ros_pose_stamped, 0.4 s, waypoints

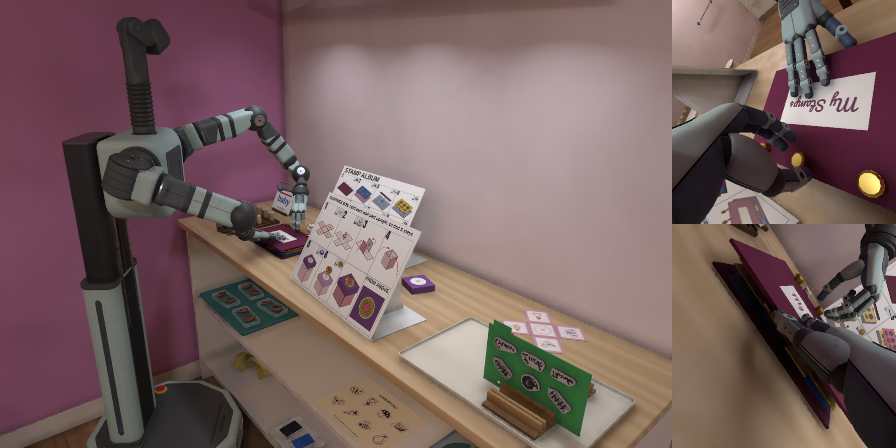R 344 201 2, 14 14 -98, 66 72 20, 41, tips 58 74 73, 29 123 78, 5 132 81, -20 125 78. L 464 320 60, 0 0 -100, 2 100 0, 29, tips 12 -18 104, 20 -60 106, 5 -60 105, -8 -34 56. Base. Camera 557 -1409 690, 3 94 -34, 100 -3 0
right_pose: {position: {x: 0.3444, y: 0.2009, z: 0.0021}, orientation: {x: 0.360, y: 0.928, z: 0.091, w: 0.039}}
right_gripper: {position: 0.0413}
right_thumb: {thumb_x: 0.0578, thumb_y: 0.0736, thumb_z: 0.0731}
right_index: {index_x: 0.0288, index_y: 0.1227, index_z: 0.0782}
right_middle: {middle_x: 0.0047, middle_y: 0.1323, middle_z: 0.0812}
right_ring: {ring_x: -0.0198, ring_y: 0.1246, ring_z: 0.0781}
left_pose: {position: {x: 0.4641, y: 0.3202, z: 0.0599}, orientation: {x: -0.008, y: -1.000, z: -0.001, w: 0.002}}
left_gripper: {position: 0.0290}
left_thumb: {thumb_x: 0.0123, thumb_y: -0.0184, thumb_z: 0.1044}
left_index: {index_x: 0.0203, index_y: -0.0599, index_z: 0.1055}
left_middle: {middle_x: 0.0052, middle_y: -0.0602, middle_z: 0.1049}
left_ring: {ring_x: -0.0085, ring_y: -0.0341, ring_z: 0.0557}
base: {forward: 0.0000, left: 0.0000, turn_left: 0.000}

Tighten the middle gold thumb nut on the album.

right_pose: {position: {x: 0.3444, y: 0.1987, z: -0.0025}, orientation: {x: 0.360, y: 0.929, z: 0.079, w: 0.035}}
right_gripper: {position: 0.0372}
right_thumb: {thumb_x: 0.0577, thumb_y: 0.0734, thumb_z: 0.0729}
right_index: {index_x: 0.0297, index_y: 0.1248, index_z: 0.0730}
right_middle: {middle_x: 0.0039, middle_y: 0.1253, middle_z: 0.0894}
right_ring: {ring_x: -0.0194, ring_y: 0.1243, ring_z: 0.0783}
left_pose: {position: {x: 0.4641, y: 0.3202, z: 0.0479}, orientation: {x: 0.004, y: -1.000, z: -0.002, w: 0.002}}
left_gripper: {position: 0.0297}
left_thumb: {thumb_x: 0.0125, thumb_y: -0.0185, thumb_z: 0.1045}
left_index: {index_x: 0.0203, index_y: -0.0598, index_z: 0.1055}
left_middle: {middle_x: 0.0054, middle_y: -0.0606, middle_z: 0.1048}
left_ring: {ring_x: -0.0077, ring_y: -0.0341, ring_z: 0.0553}
